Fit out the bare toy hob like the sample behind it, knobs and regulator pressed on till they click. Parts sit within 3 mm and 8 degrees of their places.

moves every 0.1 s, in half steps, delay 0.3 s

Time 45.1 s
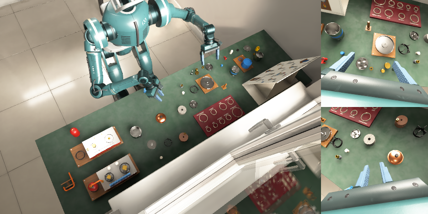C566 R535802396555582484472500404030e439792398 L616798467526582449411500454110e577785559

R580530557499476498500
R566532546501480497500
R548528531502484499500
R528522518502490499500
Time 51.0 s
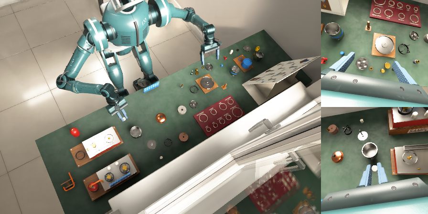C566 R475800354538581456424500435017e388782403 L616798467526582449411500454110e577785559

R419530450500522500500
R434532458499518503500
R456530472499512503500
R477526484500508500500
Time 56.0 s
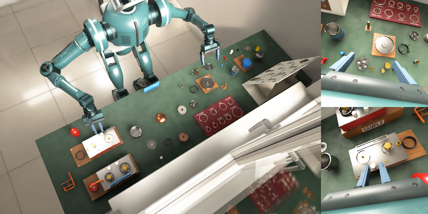C566 R441807337523581446408500460027e370771413 L616797467526582449411500454110e577785559

R411486526501536502500
R407494524501536502500
R414504520500534500500
R425512515500530500500
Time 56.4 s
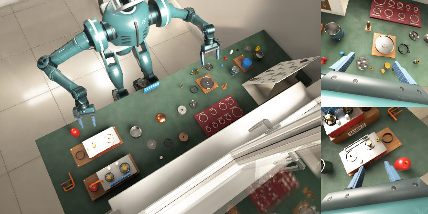C566 R423801344510581442401500484057e364773425 L616797467526582449411500454110e577785559

R443518507501524502500
R462520500501516502500
R481516498500510500500
R493506499500504500500
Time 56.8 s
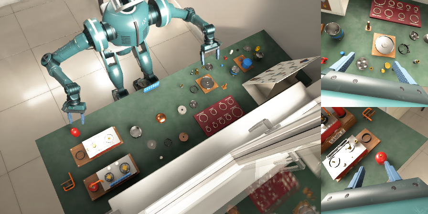C566 R408802347499581441400501503057e363779433 L616797467526582449411500454110e577785559

hold
R500500500
hold
hold
hold
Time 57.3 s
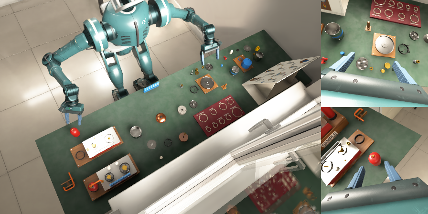C566 R405805347495581442400500509057e363781436 L616797467526582449411500454110e577785559

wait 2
R498512492
R498522481
R496532473
R495534471
R494532474
R497526479
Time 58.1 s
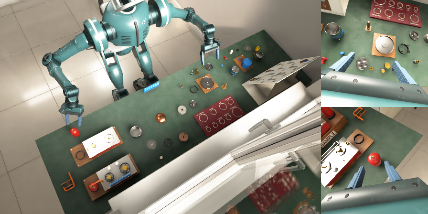C566 R405807345495581442400500509057e364781435 L616798467526582449411500454110e577785559

R499524483
R499520485
R500512491
R501504497
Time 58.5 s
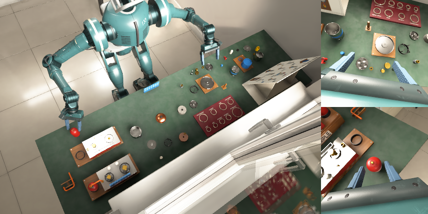C566 R404813340495581442400500509057e365781433 L616797467526582449411500454110e577785559

R500500500
hold
R500500500500500500483
hold
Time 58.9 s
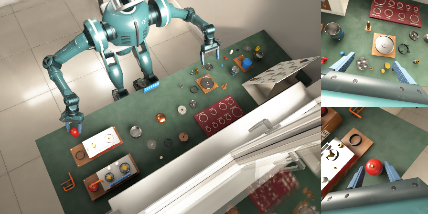C566 R404816338495581442400500509057e365781432 L616798467526582449411500454110e577785559

hold
hold
hold
hold
R500486500500500500495
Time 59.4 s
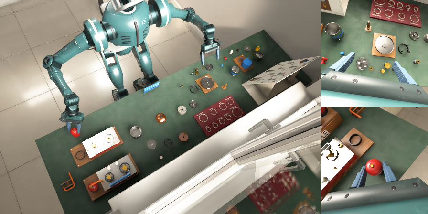C566 R404816338495581442400500509043e365781432 L616798467526582449411500454110e577785559

R501470497
R503450488e494474478
R509438476500498500500e496462464
R518434454500494500500
R527438434500492500500
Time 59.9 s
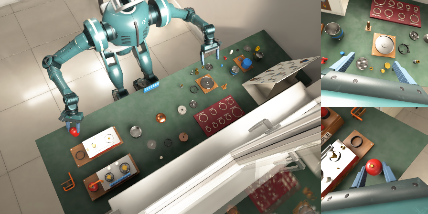C566 R404812337495581442400500509043e365780431 L616798467526582449411500454110e577785559

R526456433500492500500
R522474443
R517488448499496498500
R518496443499496498500e536514459
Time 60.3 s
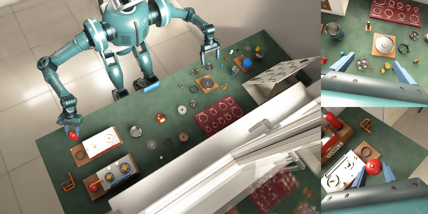C566 R408799326497581442400500505043e365770420 L616797467526582449411500454110e577785559

R525516431499492498500e558558455
R532534427498492501500
R526550443498492501500
R517554466498494501500
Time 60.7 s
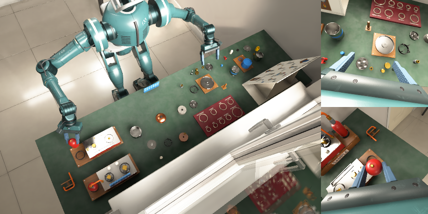C566 R411798315499581442400500502043e369762410 L616798467526582449411500454110e577785559

R506546484
R501532493500498500500
R499516498
hold
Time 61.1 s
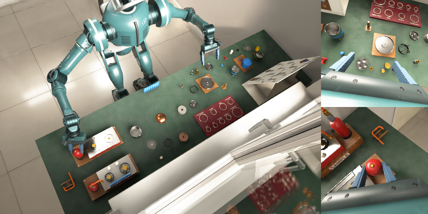C566 R416808305502581442400500497043e381773403 L616797467526582449411500454110e577785559

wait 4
R500500500
R499502503
R499506503
R500506500
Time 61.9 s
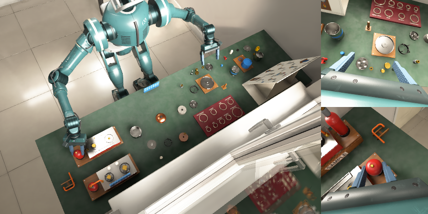C566 R416811304502581442400500496043e382775403 L616798467526582449411500454110e577785559

R500508500
R500512500
R500514500
R500512500
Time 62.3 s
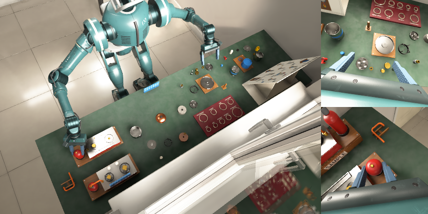C566 R416812304502581442400500496043e382775403 L616798467526582449411500454110e577785559

R500506500
hold
R500502500500500500500
hold
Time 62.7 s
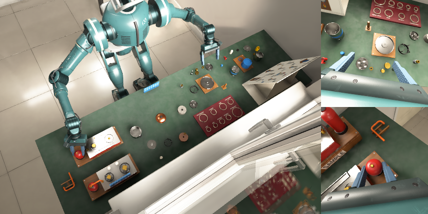C566 R416814304502581442400500496043e382776404 L616798467526582449411500454110e577785559

R500502500500500500510
R500502500500500500509
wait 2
R500498500
R500486504
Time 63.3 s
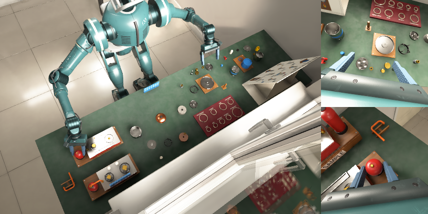C566 R416815304502581442400500496052e382776404 L616798467526582449411500454110e577785559

R501470511
R508460521
R521460530500498500495
R544468546500492500500
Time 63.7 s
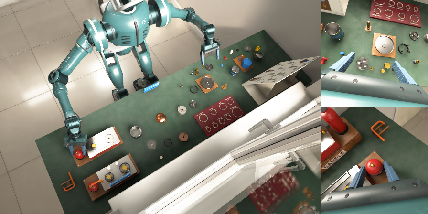C566 R416813305502581442400500496052e382775404 L616798467526582449411500454110e577785559

R564474561500484500495
R578480572500478500500
R584484575502476499495
R587488576502474499500
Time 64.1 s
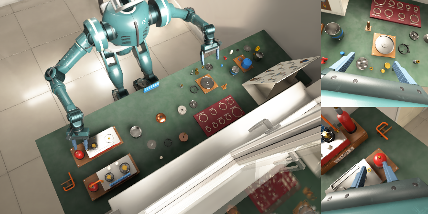C566 R422805313504581441400500492044e378772405 L616798467526582449411500454110e577785559

R587490576502474499495
R586490575500474500500
R588492574500476500500
R588494576500476500500
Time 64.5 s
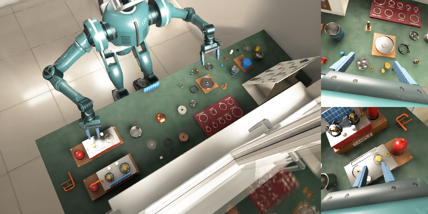C566 R442802330516581444404500473033e375771407 L616798467526582449411500454110e577785559

R588494576502474499500
R587494576502474499500
R587494576500474500500
R587496576500474500500
